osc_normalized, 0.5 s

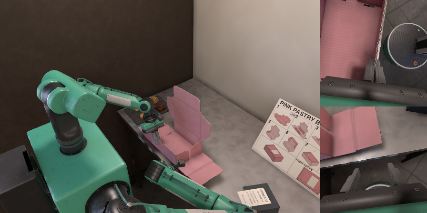R 410 -43 79, 54 -1 -84, -2 -100 1, 68. L 482 254 70, -3 -44 -90, -100 0 3, 3. Base. Camera -16 -638 1083, 41 68 -61, 83 -55 -7

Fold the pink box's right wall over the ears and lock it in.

[0.279, -0.136, -0.301, 0.006, -0.214, -0.004, -0.24, 0.002, -0.001, -0.001, 0.000, 0.000, 0.000, 1.00, 0.000, 0.000, 0.000]
